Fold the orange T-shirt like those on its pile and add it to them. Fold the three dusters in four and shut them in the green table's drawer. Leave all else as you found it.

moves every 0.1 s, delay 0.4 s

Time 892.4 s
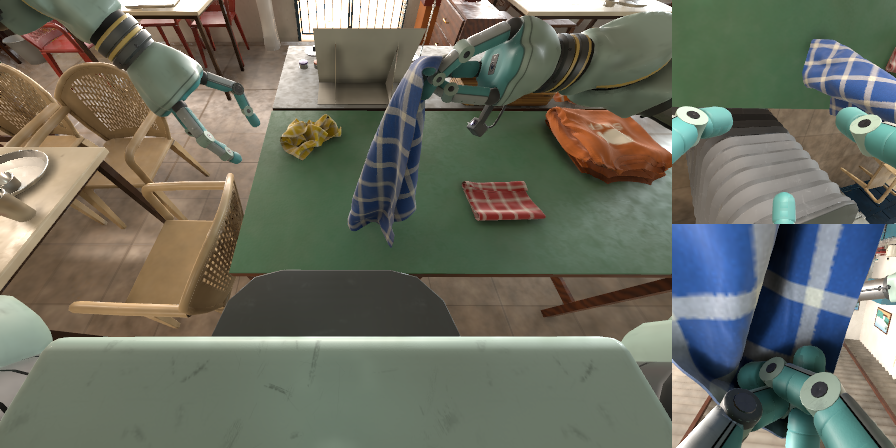C558 R528534332400504502496453412030t500519633i495479635m528500630e637546282 L456565335550587500561465571079t500548647i541476647m458476647e375525288 E500558

hold
hold
hold
hold
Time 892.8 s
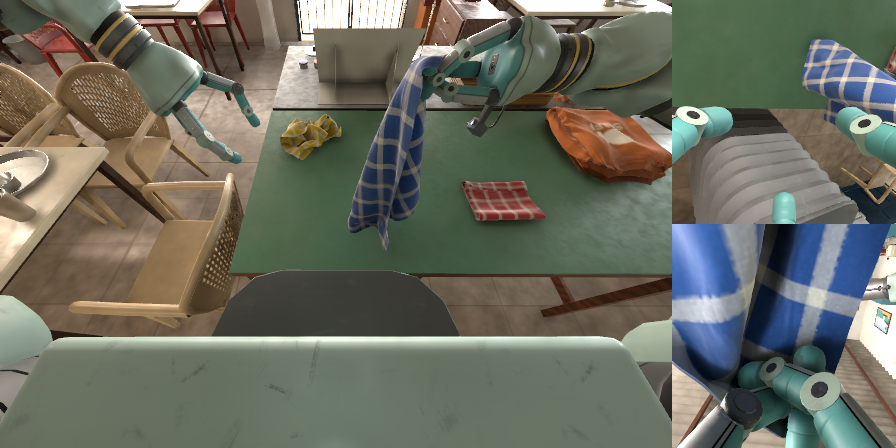C558 R528534332400504502496453412030t500519634i495479635m528501630e637546282 L456565335550587500561465571079t500548647i541476647m458476647e375525288 E500558

hold
Rt500506494
hold
hold
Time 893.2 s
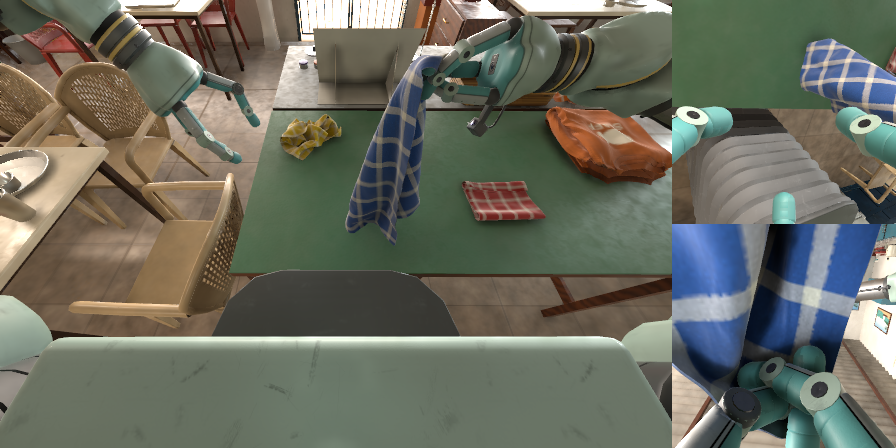C558 R528534332400504502496453412029t500519634i495479635m528500630e637546282 L456565335550587500561465571079t500548647i541476647m458476647e375525288 E500558

hold
hold
hold
hold
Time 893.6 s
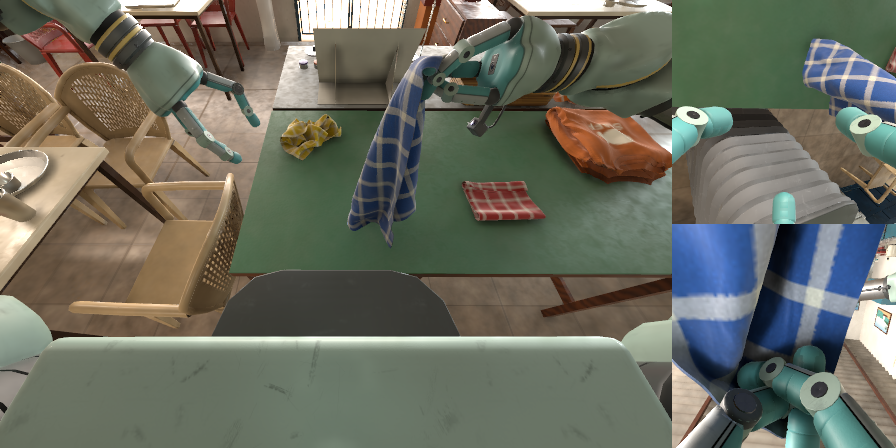C558 R528534332400504502496453412030t500519633i495479635m528500630e637546282 L456565335550587500561465571079t500548647i541476647m458476647e375525288 E500558

Rt500505495
hold
hold
hold
